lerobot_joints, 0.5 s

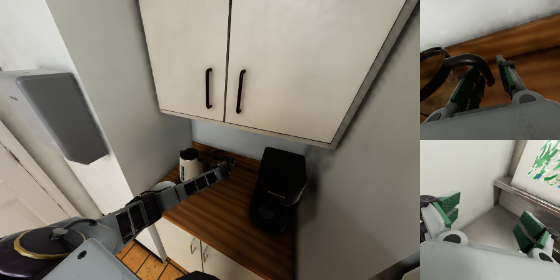R joints -1 43 54 113 -79 93 -24, 452 -520 463, 72 60 -35, 58 -80 -17, 112. L joints 37 26 -44 68 -5 -36 -124, 830 258 72, 88 7 -47, 7 -100 0, 34. Torso joints 501. Camera 106 40 724, 76 40 -52, 46 -89 0
{"right_j1.pos": -1.0, "right_j2.pos": 42.6, "right_j3.pos": 54.5, "right_j4.pos": 112.9, "right_j5.pos": -78.8, "right_j6.pos": 93.2, "right_j7.pos": -24.5, "right_grip.pos": 100, "left_j1.pos": 37.2, "left_j2.pos": 26.1, "left_j3.pos": -44.5, "left_j4.pos": 68.1, "left_j5.pos": -4.9, "left_j6.pos": -35.7, "left_j7.pos": -123.9, "left_grip.pos": 31, "t1.pos": 500.6}

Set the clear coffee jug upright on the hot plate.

{"right_j1.pos": -1.0, "right_j2.pos": 42.6, "right_j3.pos": 54.5, "right_j4.pos": 112.8, "right_j5.pos": -78.8, "right_j6.pos": 93.2, "right_j7.pos": -24.5, "right_grip.pos": 100, "left_j1.pos": 37.3, "left_j2.pos": 26.2, "left_j3.pos": -44.5, "left_j4.pos": 68.1, "left_j5.pos": -4.7, "left_j6.pos": -35.7, "left_j7.pos": -124.0, "left_grip.pos": 0, "t1.pos": 500.6}
